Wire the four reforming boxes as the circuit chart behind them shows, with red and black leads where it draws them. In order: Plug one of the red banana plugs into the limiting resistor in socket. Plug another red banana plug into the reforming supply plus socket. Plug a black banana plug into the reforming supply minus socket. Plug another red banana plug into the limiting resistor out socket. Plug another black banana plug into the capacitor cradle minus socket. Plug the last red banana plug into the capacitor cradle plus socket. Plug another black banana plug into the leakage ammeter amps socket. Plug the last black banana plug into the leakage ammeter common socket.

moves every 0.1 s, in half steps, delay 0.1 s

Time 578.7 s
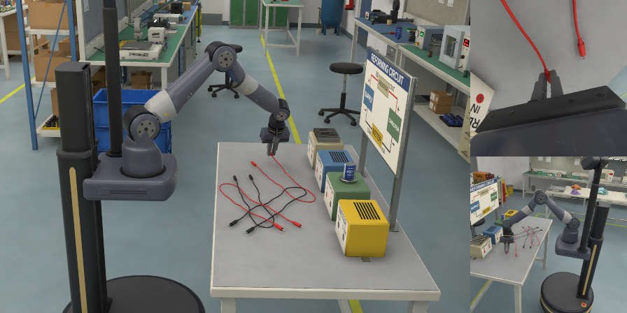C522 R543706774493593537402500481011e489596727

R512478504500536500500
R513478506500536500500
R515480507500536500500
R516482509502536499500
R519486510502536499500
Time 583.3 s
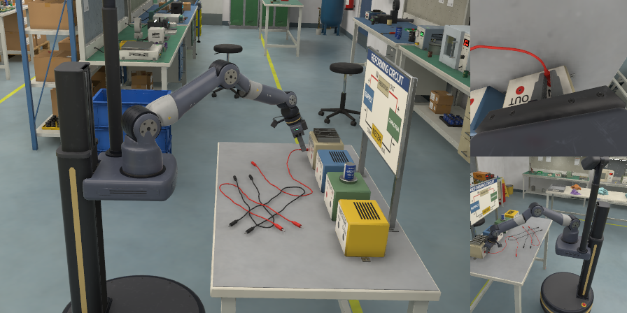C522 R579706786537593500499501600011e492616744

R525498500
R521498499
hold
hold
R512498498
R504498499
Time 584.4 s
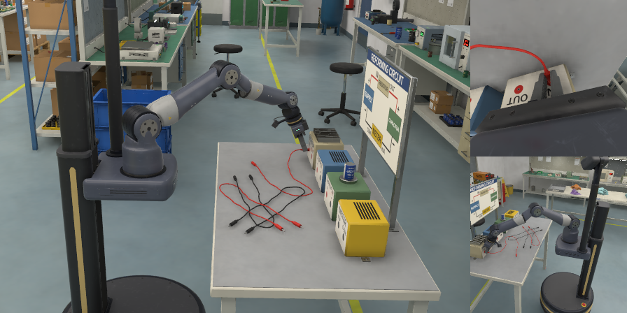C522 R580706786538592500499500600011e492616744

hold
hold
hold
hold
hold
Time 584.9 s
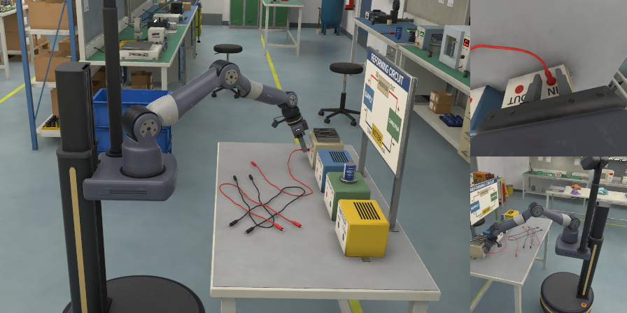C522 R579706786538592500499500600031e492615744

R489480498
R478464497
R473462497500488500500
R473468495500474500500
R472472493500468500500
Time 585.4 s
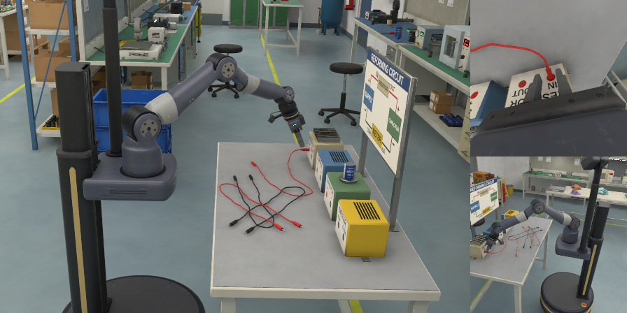C522 R575699786538592503492500600031e489609743

R469476492500464500500
R467480491500462500500
R467482491500462500500
R464484489500462500500
R463486486500462500500
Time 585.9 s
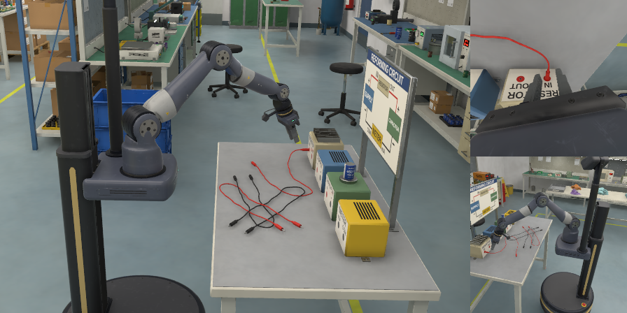C522 R566693784535592517455500589031e483595736

R465490485500464500500
R465492485500464500500
R463496486498462501500
R464496483500462500500
R464498483501462502500
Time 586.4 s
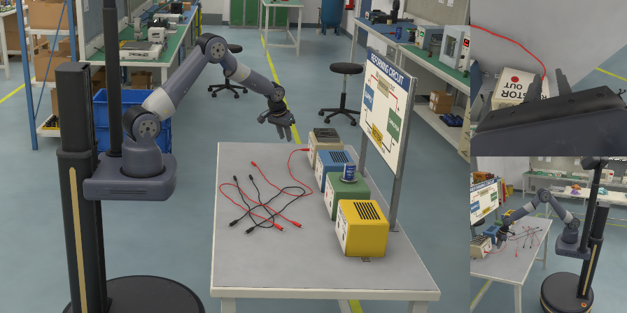C522 R557692781527592527429501571031e481589731

R464498483500462500500
R462500484500462500500
R462502482498462501500
R462504482498462501500
R464506483500462500500
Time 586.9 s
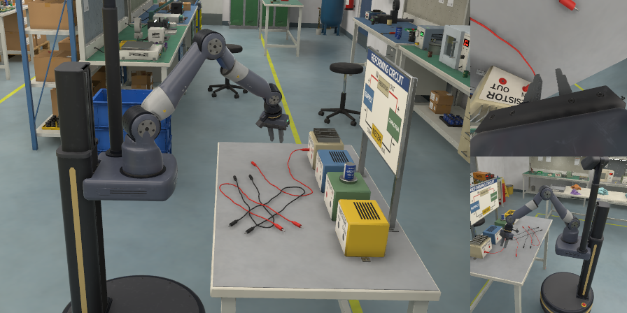C522 R546693776514593535407500538031e479585726

R464508481500462500500
R464510481500462500500
R464510483500462500500
R466514482500462500500
R469516484500464500500
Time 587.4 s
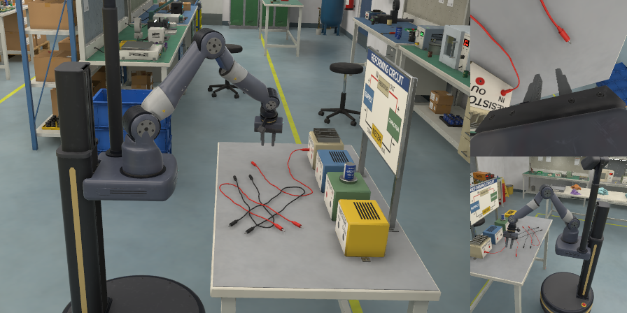C522 R538695772502593538400500506031e479584724

R469518484498464501500
R467520484498462501500
R471520485500464500500
R476520485500468500500
R480516490500474500500
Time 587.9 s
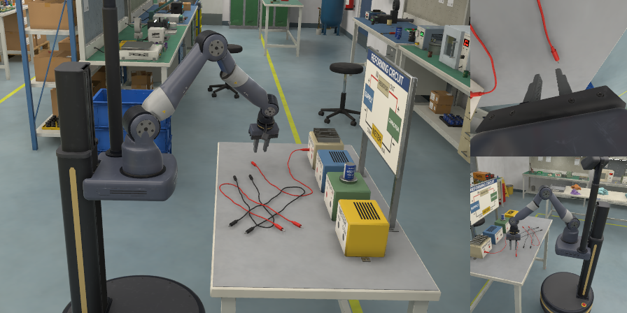C522 R530701768489593536404500471031e481586723

R485512493500480500500
R491508493500488500500
R496502495500494500500
hold
hold
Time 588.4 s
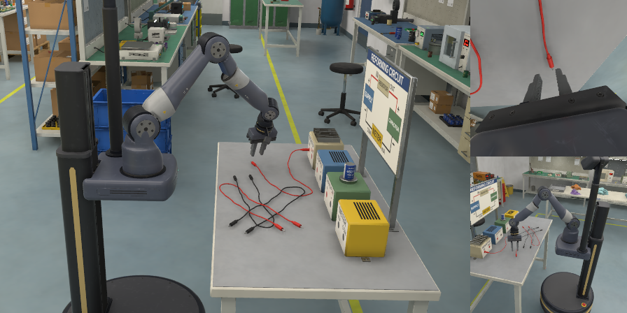C522 R527704767484593534409500458031e483587724

hold
R495512498500502500500
R490524497
R489536498500504500500
R489540498499506498500
R493532498
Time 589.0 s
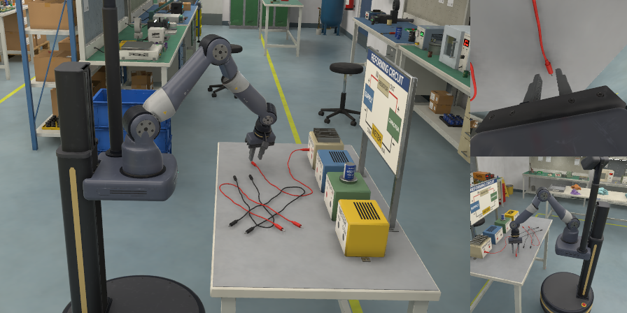C522 R525710766485593534408500461031e484589725

R497522499502502499500
R499512498
R497508497500502500500
hold
hold
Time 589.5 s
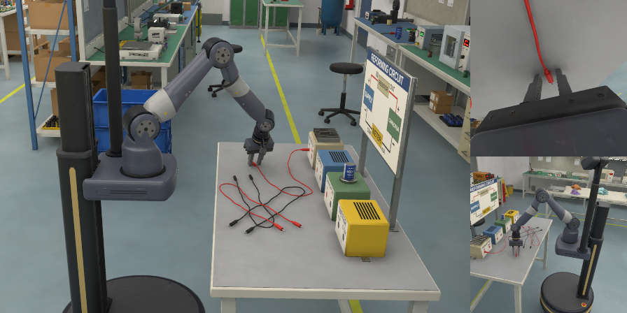C522 R525715766486593535407500463030e486592726

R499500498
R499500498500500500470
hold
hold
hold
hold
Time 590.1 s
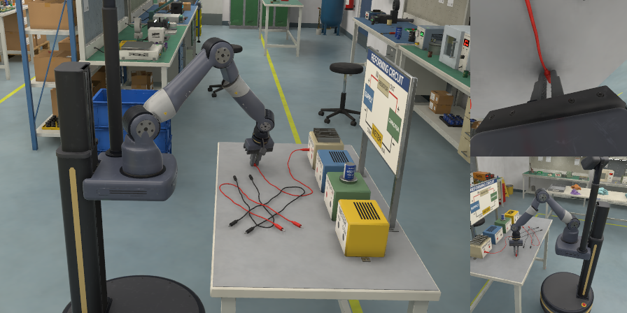C522 R525715766486593535407500463011e486592726

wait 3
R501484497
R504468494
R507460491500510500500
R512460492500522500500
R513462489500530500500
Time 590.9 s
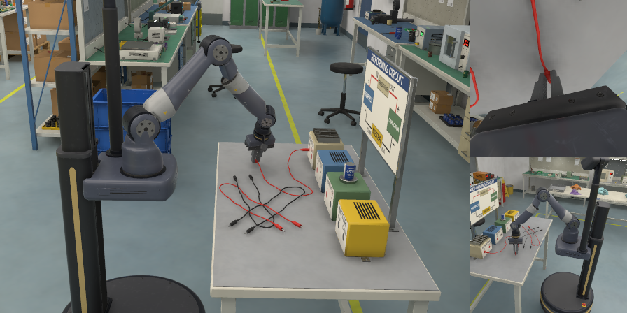C522 R526710765487593535406500466011e484589724

R516462486500534500500
R522464484502536499500
R523468481502538499500
R526472478500538500500
R530476477500538500500
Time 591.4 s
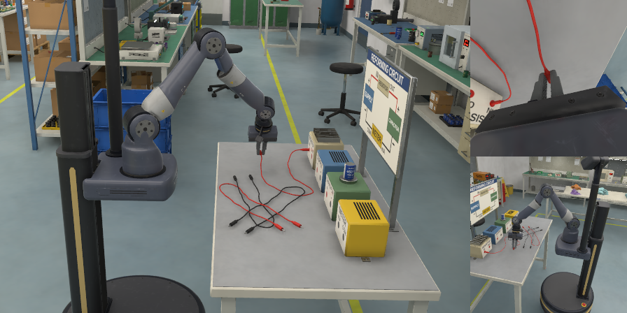C522 R531700762499593538400500497011e479583720

R531482474500536500500
R531486474500536500500
R532490472500538500500
R532494472500538500500
R534496471500538500500
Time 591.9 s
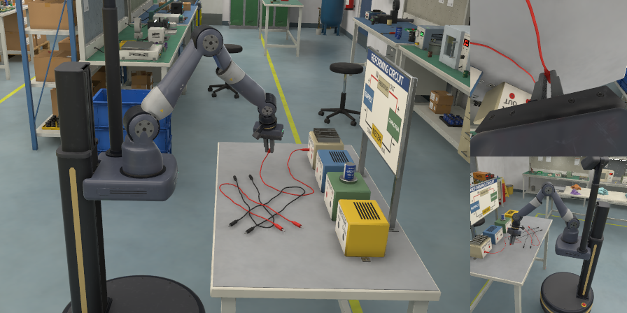C522 R540696755512593535405500533011e477580716

R534500471499536498500
R534502471499536498500
R532502472500538500500
R532502472500536500500
R532504472500536500500
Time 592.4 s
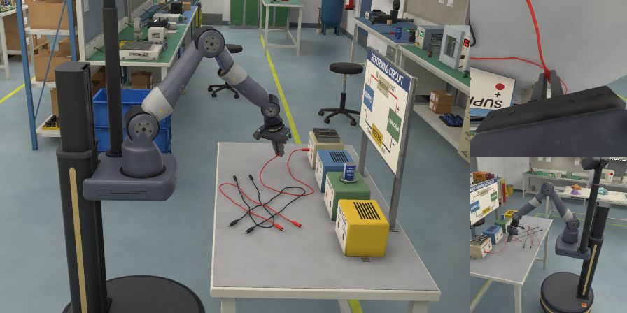C522 R550696747524593529423500564011e479581714

R532506472500538500500
R532508472500538500500
R532508472499538498500
R533510473499538498500
R534512475500536500500
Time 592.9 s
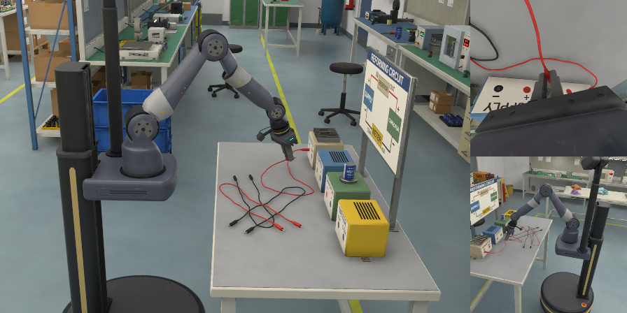C522 R559699740532593518450500587011e482584714

R531514474500536500500
R530514477502538499500
R531516479502538499500
R525518481500532500500
R519512487499524498500
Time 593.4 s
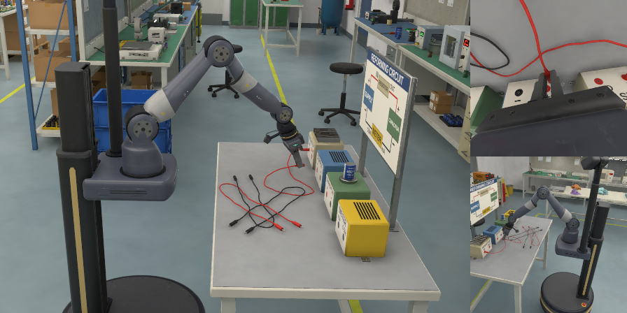C522 R569703733536593506484500599011e488590715

R512508492499518498500
R506504494500512500500
hold
R499500498
hold
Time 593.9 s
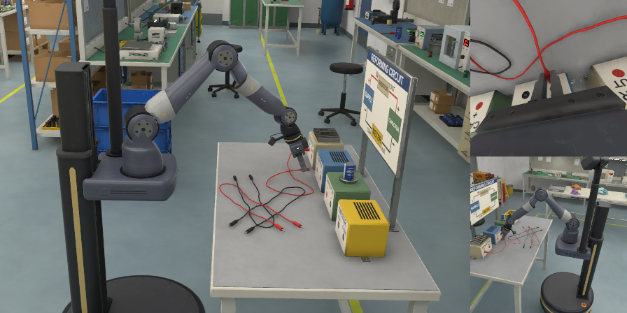C522 R572706731537593500499500600011e490593716

hold
R508496499
R517496500
R517496500
R515498499
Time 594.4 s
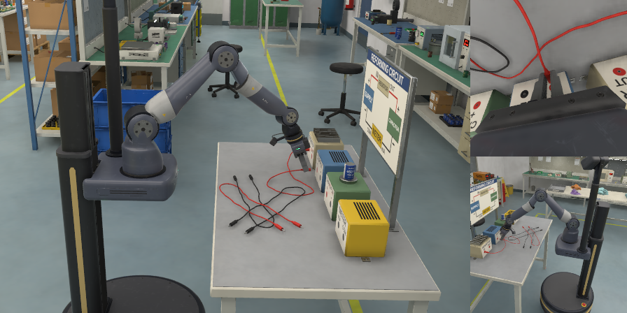C522 R574706732537593500498500600011e491594716

R510498499
R508498499
R508496499
R508496499
hold
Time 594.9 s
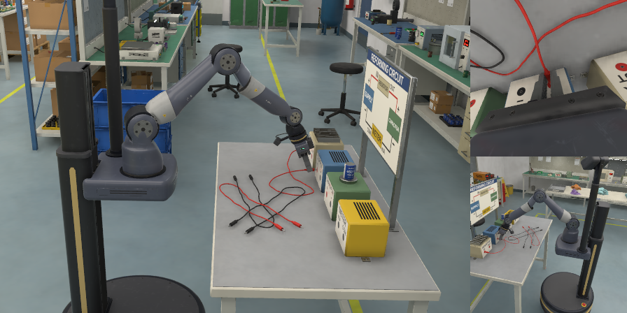C522 R578706732537593500498500600011e493596716

hold
hold
R508496499
R515496499
R519496500
R521496499
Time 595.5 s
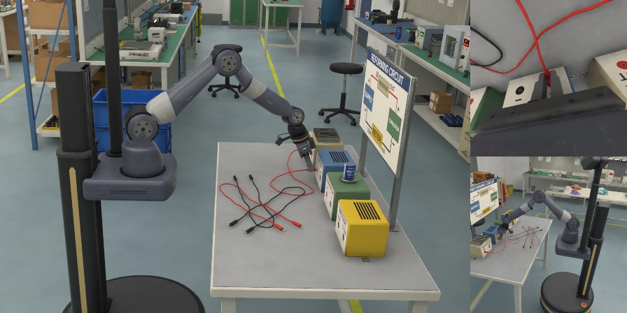C522 R579706732536593500498500600011e494597716

R521496499
R521498499
hold
hold
R511498500
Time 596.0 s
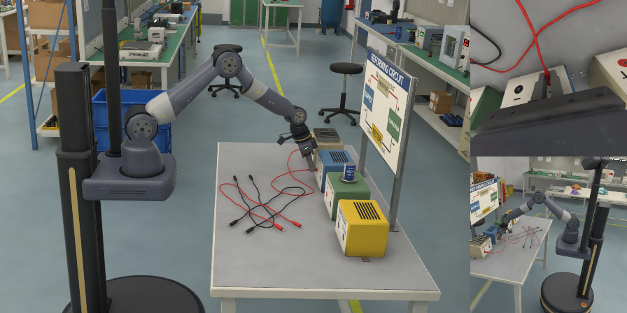C522 R580706732535594500499500600011e495599716

R504498499
R499498498
R497498499
R497496499
hold
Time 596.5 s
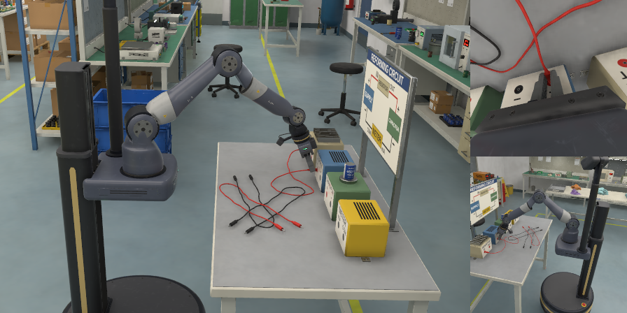C522 R580706732537593500498500600011e494597716

hold
R497496499500502500520
hold
hold
hold
hold
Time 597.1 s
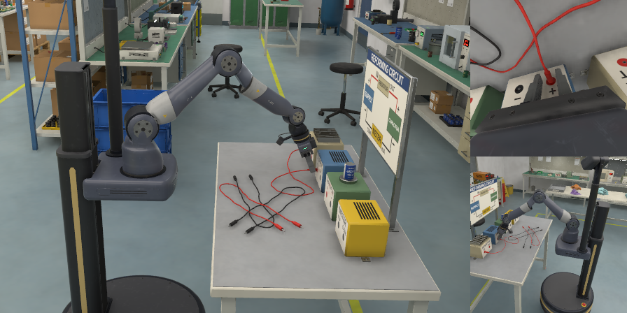C522 R580705732537593500499500600031e494597716

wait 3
R487482498
R476464498502498499500
R470460500501486497500
R470466500499476498500
R468472499498470501500
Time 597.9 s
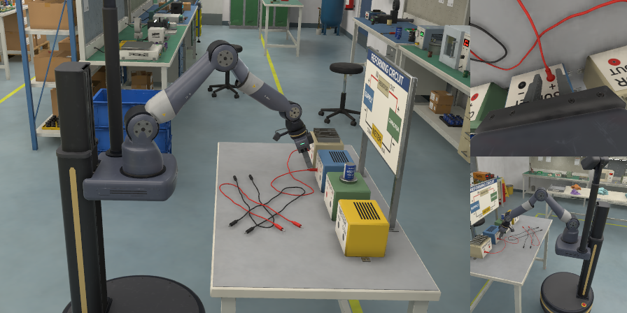C522 R575699732538593503492500600031e488590714

R466474499500464500500
R464478500500464500500
R461482499500464500500
R460486500501464502500
R458490500500464500500
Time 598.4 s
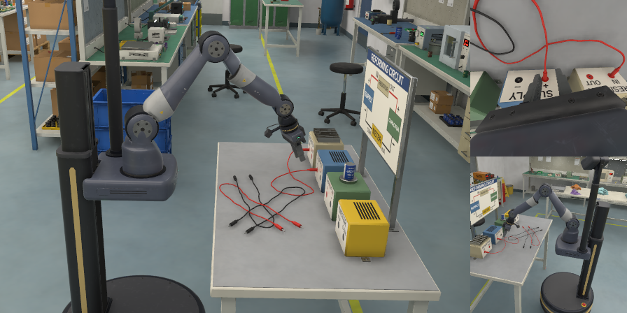C522 R566693732535593514463500593031e483584711

R457492498500462500500
R457494498500462500500
R458496500500464500500
R455498499500464500500
R455498499500464500500
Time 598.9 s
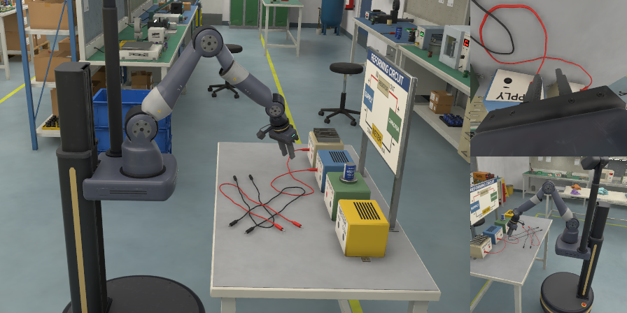C522 R554692732527593526431500572031e477578707

R455500499500464500500
R457504498498464501500
R456506496498462501500
R456506496500464500500
R457508498500464500500
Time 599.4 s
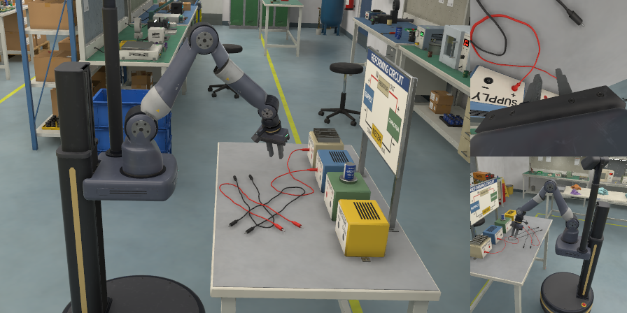C522 R543692732518593533412500547031e475576705

R457512498500462500500
R459514498500464500500
R459516498500464500500
R459520498500464500500
R463522496500464500500
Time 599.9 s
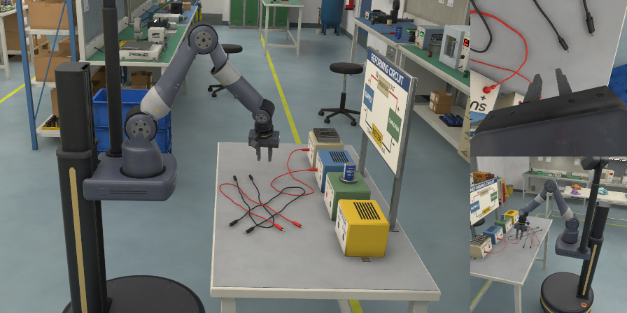C522 R532696732506593537401501514031e475576704

R464524496500464500500
R470522498500468500500
R476518498498474501500
R482514498498482501500
R489510498500488500500
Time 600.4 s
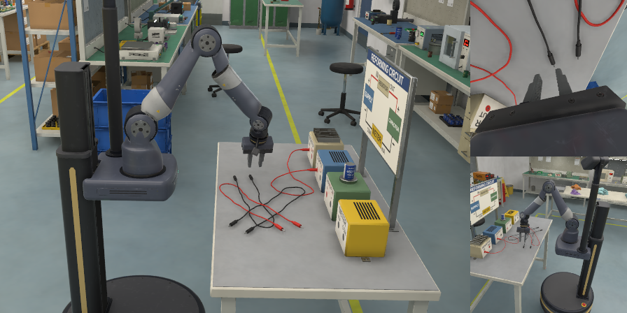C522 R523703731493593536402500481031e478579704

hold
R497500499
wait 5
R500500500
hold
hold
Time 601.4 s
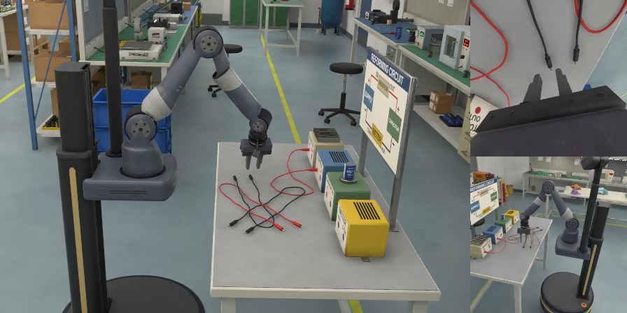C522 R522704731492593536403500478031e479579705

hold
R496512499
R494524500500502500500
R494536500500504500500
R494540500500504500500
R496532499500504500500
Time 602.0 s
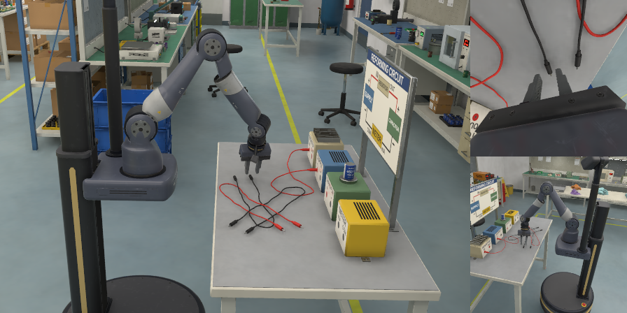C522 R521710732493593536402500480031e482582705

R497522499
R497514499500502500500
R499508498
hold
hold
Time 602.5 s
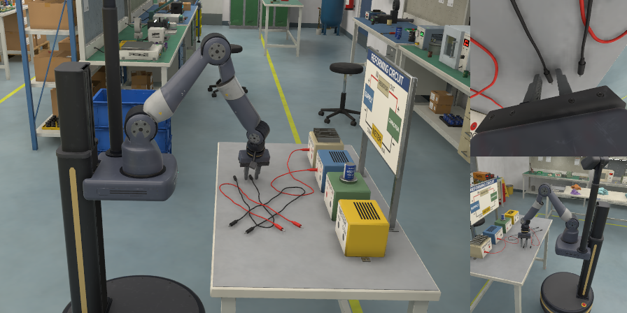C522 R520715732493593537402500482031e485585706

R499500498500500500470
hold
hold
hold
hold
hold
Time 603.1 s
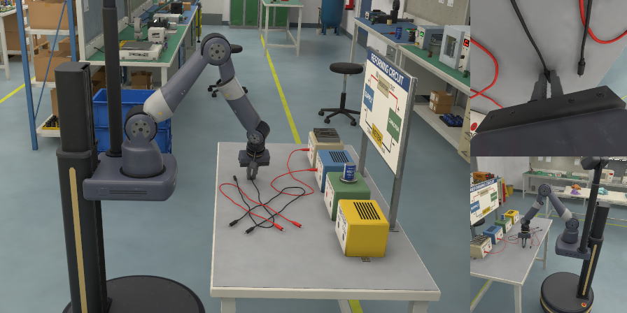C522 R521715731493593536402500482010e485585706

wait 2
R502486499
R506470498
R509462495502510499500
R513462493502520499500
R517460494500528500500
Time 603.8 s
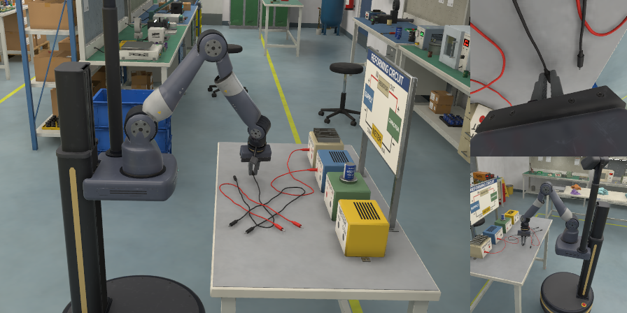C522 R523708731496593538401500489010e481581704

R521462493500534500500
R524466491500536500500
R528468490500536500500
R534472488500536500500
R536478487502536499500
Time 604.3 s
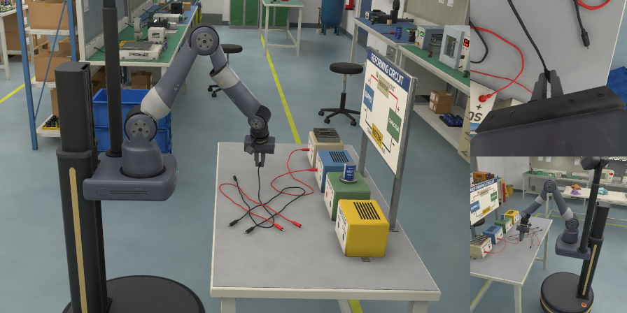C522 R530699729507593537402500519010e476577703

R537484485502536499500
R539488484500536500500
R541492483500536500500
R541496483499536498500
R541498483499536498500
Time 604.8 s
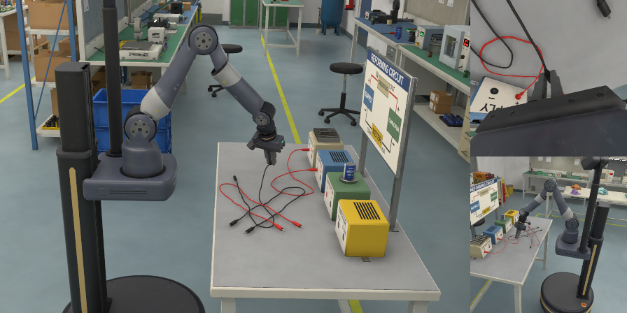C522 R541696725519593532415500552010e475576702

R541500483500534500500
R541504483500536500500
R541504483500536500500
R539504484500536500500
R541506483499536498500
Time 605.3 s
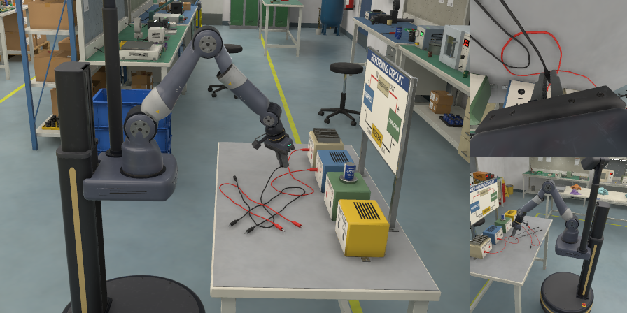C522 R552697720529593524437500578010e479579702

R539508484501536497500
R537510485502536499500
R537510485500536500500
R539514484500536500500
R537516485499536498500
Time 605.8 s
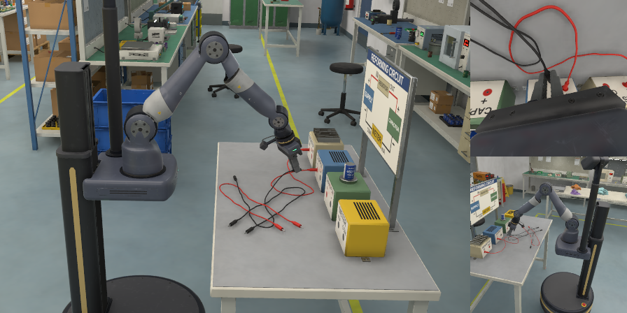C522 R564700716536593512467500594010e484583703

R533518486499536498500
R526516491500532500500
R521514493502526499500
R514510493502518499500
R509506495500512500500
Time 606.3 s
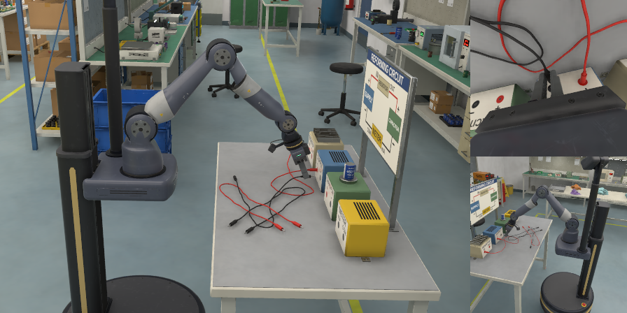C522 R572705713538592502495500600010e490590706

hold
R499498498
hold
hold
hold
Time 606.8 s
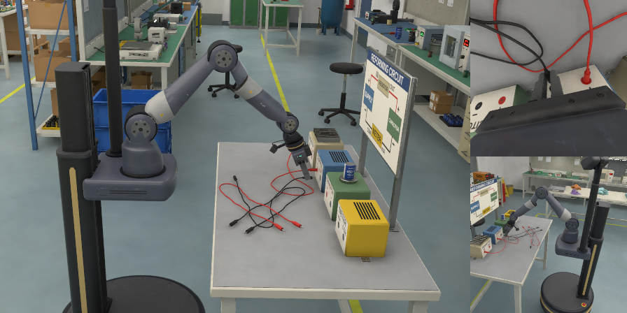C522 R573706713538592500499500600010e491591706

hold
hold
R506498500
R515496499
R516496498500502500500
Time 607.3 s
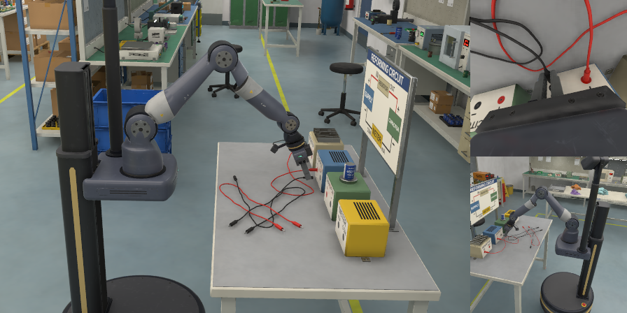C522 R574706713538592500499500600010e491591706

R514498497
R511500500
R508498499
R508496499
R506498500
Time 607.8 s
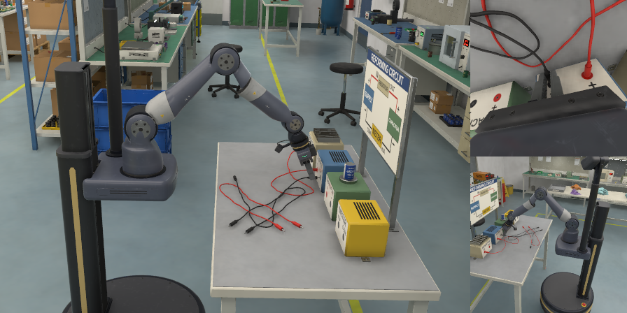C522 R578706713538593500500500600010e493594706

R504498499
R504498499
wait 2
R510498499
R517498500
R522498501
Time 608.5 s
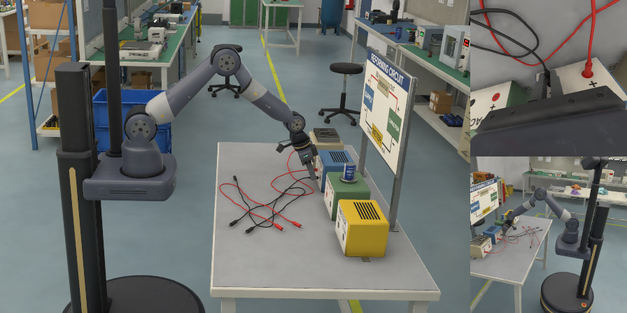C522 R579706713537593500500500600010e494595706

R523498500
R525498500
R521498499
hold
hold
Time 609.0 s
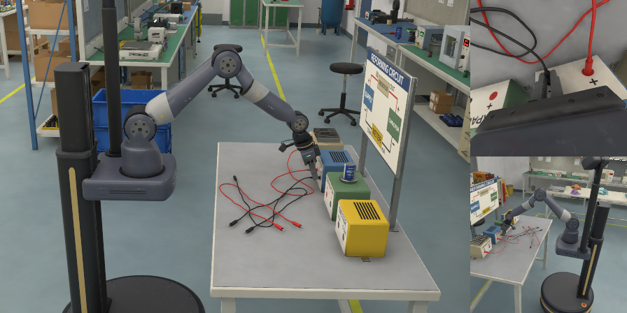C522 R580706713535594500500500600010e495596706

R511498500
R504498501
R500498500
R497498499
R496498499
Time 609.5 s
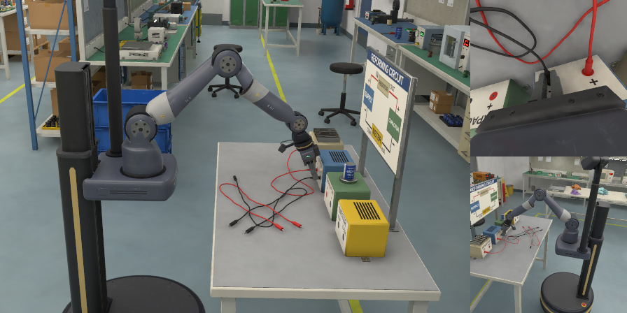C522 R580706713537593500500500600010e494595706

hold
hold
R497496499500500500520
hold
R497498499
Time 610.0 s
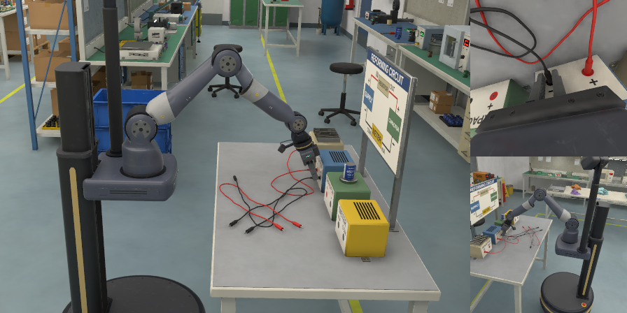C522 R580705713538593500500500600021e494595706

hold
hold
hold
R489480498
R477460495
R467444478500510500500
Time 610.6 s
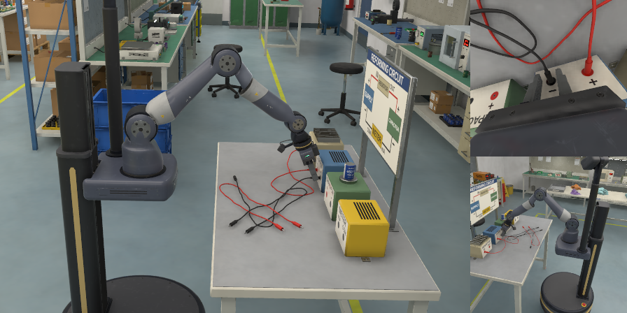C522 R579704713538593500500500600030e493594706

R459440457500522500500
R458450430500528500500
R459464408500530500500
R465482396501532502500
R470492392501532502500
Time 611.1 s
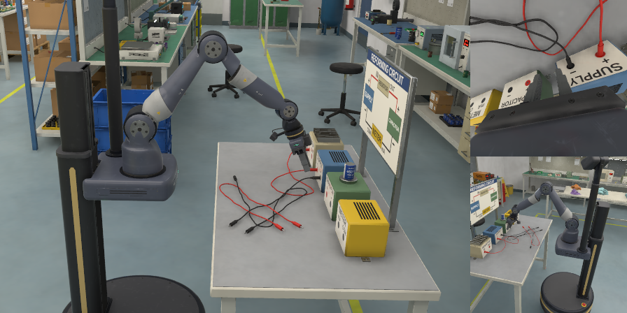C522 R569691698537592492519500598030e482582700

R470498392500532500500
R471498394500532500500
R471504394500532500500
R473512393500532500500
R474522397498532501500
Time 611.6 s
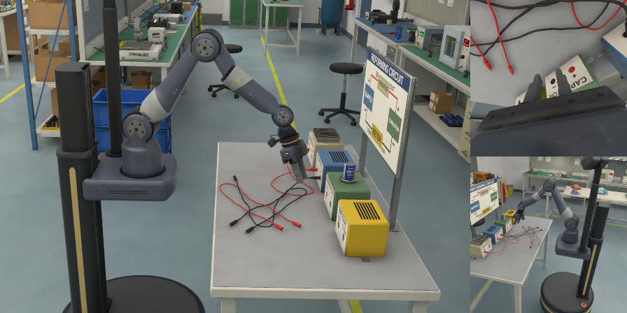C522 R561690668533593482548500587030e479580689

R474532403498532501500
R478540421500528500500
R483542440500522500500
R488536460498516501500
R491526474498512501500
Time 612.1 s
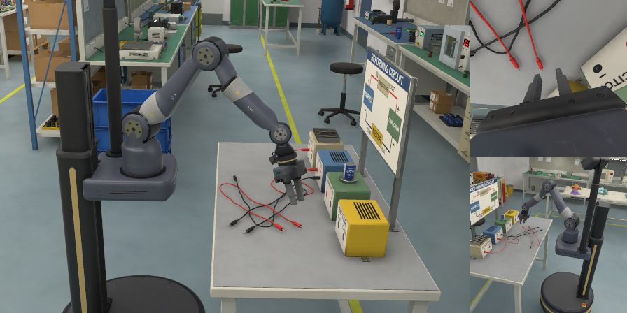C522 R555700645526593474570500571030e483585679

R495512487499506498500
R499502496
hold
hold
hold
hold
